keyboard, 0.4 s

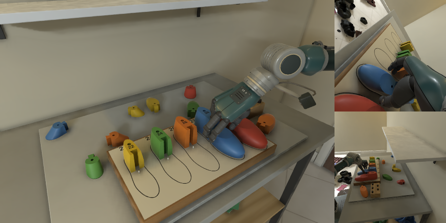R 144 345 437, -16 95 27, -85 0 -52, 67, tips 14 5 124, 24 88 125, 7 87 126, -10 40 60, -22 41 54. Base. Camera 1226, -1 54 84, 100 1 0

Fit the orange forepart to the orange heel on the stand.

> r51 thumb 0 2 0 index 0 -1 0 ring 0 0 1 little 1 -1 4
